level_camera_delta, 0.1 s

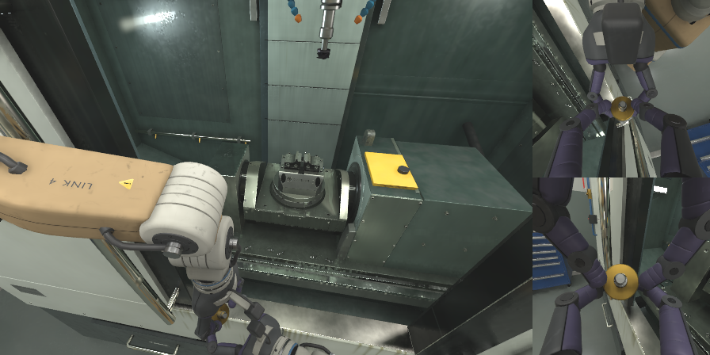R -107 524 190, -84 18 51, 52 0 86, 28, tips 0 -23 146, 0 22 146. L -79 483 173, 0 100 0, -52 0 -86, 28, tips 0 23 146, 0 -22 147. Base. Head -15 40. Camera 1629, 0 64 77, 100 0 0

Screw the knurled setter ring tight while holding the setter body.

R500499500500500500485t500534483i500456474 L500500499500500500497t500497500i500503500 B500500500
